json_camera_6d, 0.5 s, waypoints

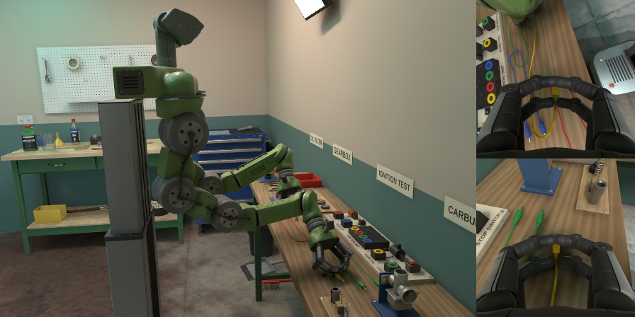R 298 342 1138, 29 76 -58, -94 10 -33, 0, tips 18 -6 132, 18 6 133, -18 10 130, -18 -9 130. L 214 212 1422, 17 90 -41, -93 29 25, 0, tips 18 4 131, 18 -5 132, -18 -9 131, -18 9 131. Base. Camera 585, -3 -98 -20
{"right": {"position": [0.298, 0.342, 1.138], "rotation": [0.196, -0.639, -0.744, -0.938, 0.098, -0.332], "gripper": 0.000, "thumb": [0.018, -0.006, 0.132], "index": [0.018, 0.006, 0.133], "middle": [-0.018, 0.010, 0.130], "ring": [-0.018, -0.009, 0.130]}, "left": {"position": [0.214, 0.212, 1.422], "rotation": [-0.338, -0.341, -0.877, -0.926, 0.285, 0.246], "gripper": 0.000, "thumb": [0.018, 0.004, 0.131], "index": [0.018, -0.005, 0.132], "middle": [-0.018, -0.009, 0.131], "ring": [-0.018, 0.009, 0.131]}, "base": [0.000, 0.000, 0.000]}

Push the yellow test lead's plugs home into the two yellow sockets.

{"right": {"position": [0.296, 0.339, 1.137], "rotation": [0.197, -0.640, -0.742, -0.937, 0.098, -0.334], "gripper": 0.000, "thumb": [0.018, 0.020, 0.107], "index": [0.018, -0.031, 0.093], "middle": [-0.018, -0.026, 0.095], "ring": [-0.018, 0.026, 0.095]}, "left": {"position": [0.214, 0.210, 1.422], "rotation": [-0.338, -0.341, -0.877, -0.926, 0.285, 0.246], "gripper": 0.000, "thumb": [0.018, -0.021, 0.106], "index": [0.018, 0.032, 0.092], "middle": [-0.018, 0.026, 0.095], "ring": [-0.018, -0.026, 0.095]}, "base": [0.000, 0.000, 0.000]}
